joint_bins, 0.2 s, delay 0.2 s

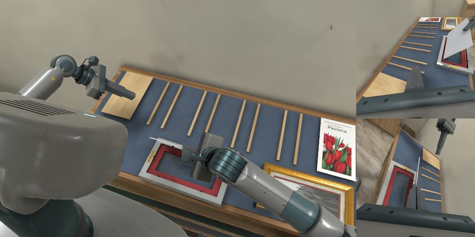R joints 38 36 -64 133 -151 69 -17, 505 -7 164, 47 56 -69, 84 -3 55, 1. L joints 30 44 -24 92 -94 67 -48, 668 264 152, 34 -68 -64, -90 -44 0, 0. Torso joints 773. Base. Camera -16 -173 1004, 59 22 -78, 34 -94 -1

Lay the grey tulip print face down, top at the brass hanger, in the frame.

128 128 128 128 128 128 128 0 128 128 128 128 128 128 128 0 128 128 128 128
